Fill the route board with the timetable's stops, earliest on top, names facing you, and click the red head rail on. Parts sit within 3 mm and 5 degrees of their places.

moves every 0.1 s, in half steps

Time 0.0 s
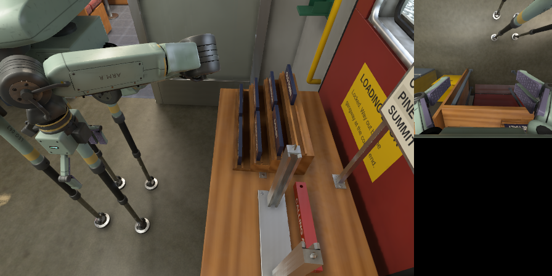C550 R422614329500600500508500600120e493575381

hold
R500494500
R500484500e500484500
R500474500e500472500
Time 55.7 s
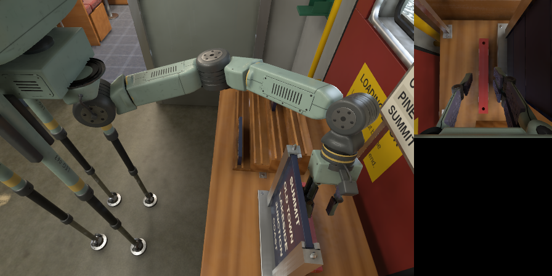C550 R563634306496594466401500510044e503591390

R500524500
hold
hold
hold
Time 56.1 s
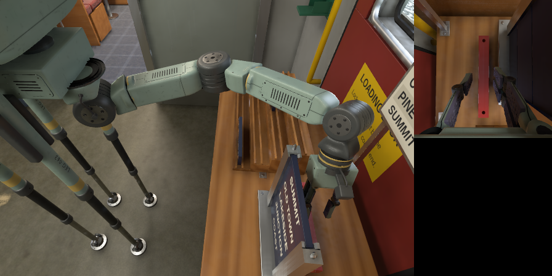C550 R563637306496594466401500510044e503593391

R498520500
R496544501
R498564502
R500568502
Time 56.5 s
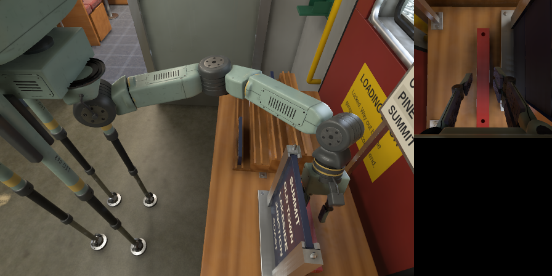C550 R563648306496594466401500510044e503597392

R500554500
R500534500
R498518500
hold
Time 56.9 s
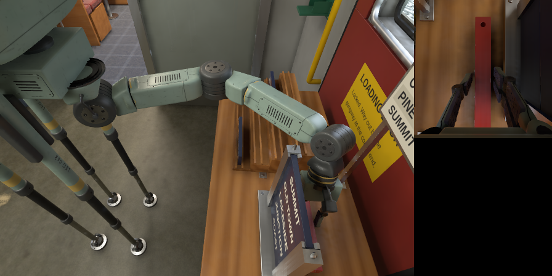C550 R562654306496594466401500510044e503602393

hold
R500498500500500500460
R500500500500500500460
R500500500500500500460
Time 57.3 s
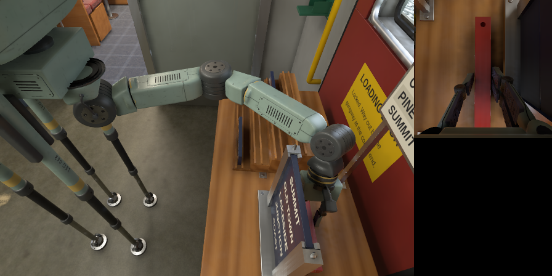C550 R562654306496594466401500510033e503602393

R500500500500500500463
hold
hold
hold
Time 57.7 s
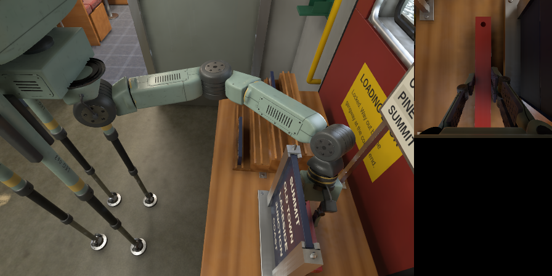C550 R562654306496594466401500510030e503602393

hold
hold
hold
R500478500
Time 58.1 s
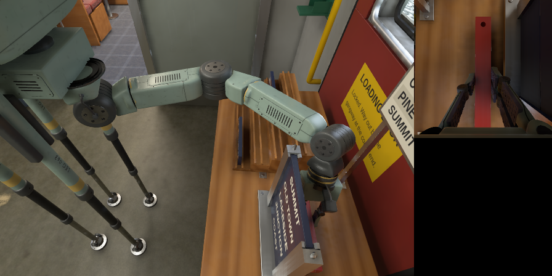C550 R562654306496594466401500510029e503602393

R502454500
R502426502
R504406501
R502392502
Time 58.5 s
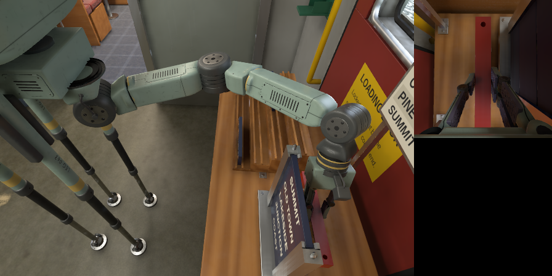C550 R563636306496594466401500510029e503594391

R498392500
R494394499
R491394498
R489394494
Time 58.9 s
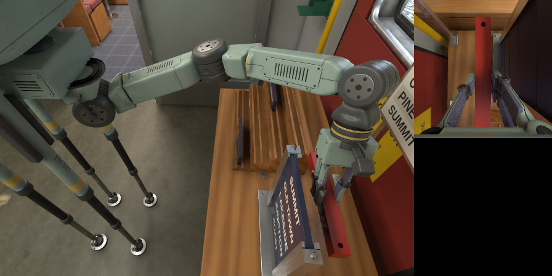C550 R562616306496594466401500510029e501582387

R484396493
R478398492
R473400489
R462404485
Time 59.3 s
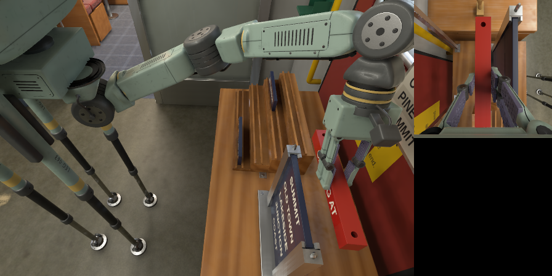C550 R556590304496594466401500510029e498571381

R451412480
R440442476
R435472475
R447502480
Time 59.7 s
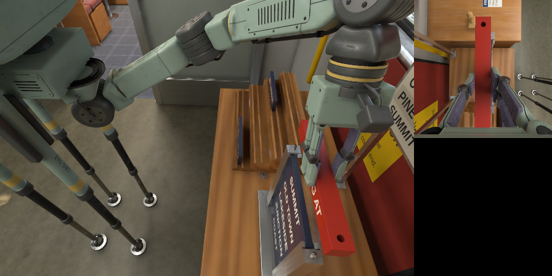C550 R543579299497594466401501510029e494564381

R464520485
R484518493
R495506497
R500500500
hold
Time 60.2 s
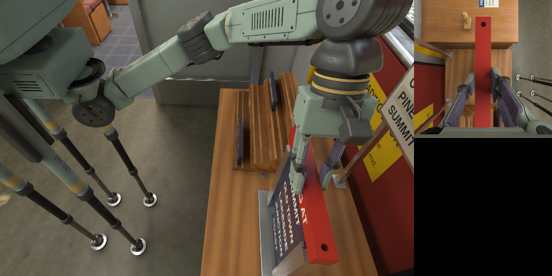C550 R540582297496594466401500510029e495565384

hold
hold
R500508502
R500516502
R500520500
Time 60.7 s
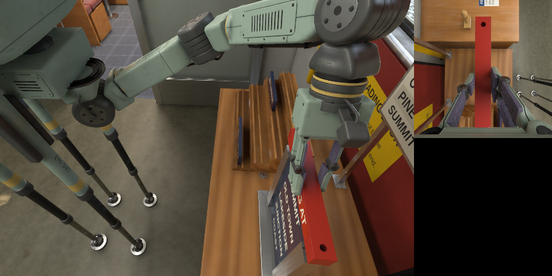C550 R540584298496594466401500510029e495566385

R500520500
R500518500
R500516500
R500518498
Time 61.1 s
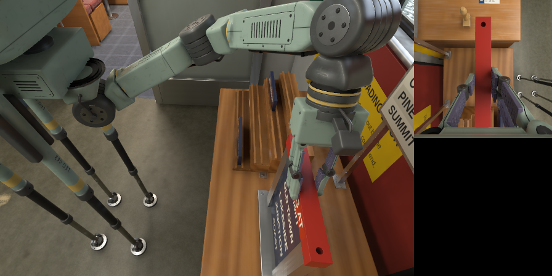C550 R540588298496594466401500510029e496567386

R502526498
R501534496
R501540496
hold
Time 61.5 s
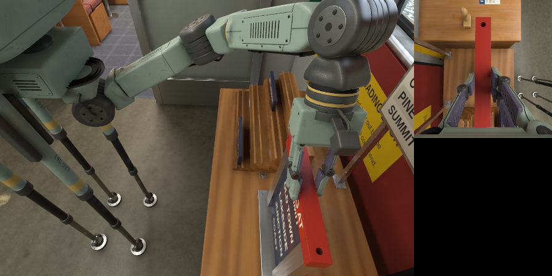C550 R540588298497594465401501510029e496568387

hold
R502526498
R502512500
R500502500
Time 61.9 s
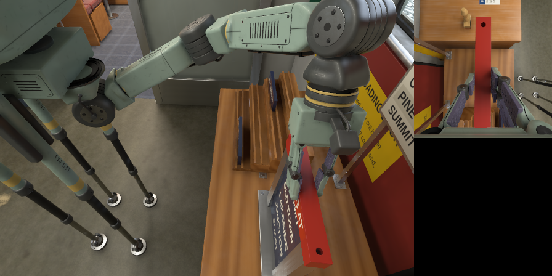C550 R540588298497594465401501510029e496568387

R500496502
R500494502
hold
hold
R500496500
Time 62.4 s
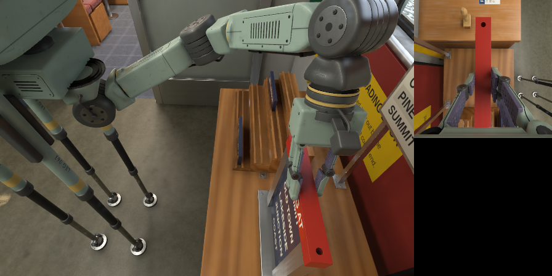C550 R540588298497594465401501510029e496568387

R500500500500500502519
hold
hold
R500500500502502500500
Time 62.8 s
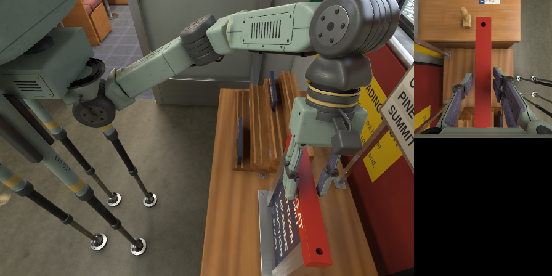C550 R540588298496594465401500510046e496568387

hold
R500500500500500500500
R500498500
R500478502
R497456505
